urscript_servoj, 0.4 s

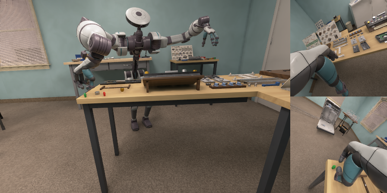R joints 141 35 -132 59 -82 104 -32, 842 -506 802, -4 -4 -100, -68 -73 6, 7, tips 24 39 133, 26 78 135, 9 54 92. L joints 107 110 -54 121 95 -66 16, 520 573 1019, 0 0 -100, -100 0 0, 119, tips 22 14 152, 30 -130 154, 6 -130 154. Torso joints 270. Base. Camera 1595 -401 969, -91 27 -31, 30 95 -5
servoj([2.4686, 0.6134, -2.3098, 1.0232, -1.4256, 1.8079, -0.5581]) # right
rq_move(240) # right
set_thumb([0.024, 0.039, 0.133]) # right
set_index([0.026, 0.078, 0.135]) # right
set_middle([0.009, 0.054, 0.092]) # right
servoj([1.8718, 1.9195, -0.9378, 2.1164, 1.6649, -1.1518, 0.2798]) # left
rq_move(0) # left
set_thumb([0.022, 0.014, 0.152]) # left
set_index([0.030, -0.130, 0.154]) # left
set_middle([0.006, -0.130, 0.154]) # left
set_torso([0.270])
set_base([0.000, 0.000, 0.0000])

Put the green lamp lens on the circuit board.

servoj([2.4292, 0.6101, -2.3038, 0.9870, -1.4309, 1.7773, -0.5640]) # right
rq_move(229) # right
set_thumb([0.024, 0.035, 0.133]) # right
set_index([0.025, 0.081, 0.135]) # right
servoj([1.8723, 1.9208, -0.9385, 2.1166, 1.6660, -1.1509, 0.2788]) # left
set_base([0.000, 0.000, -0.0003])
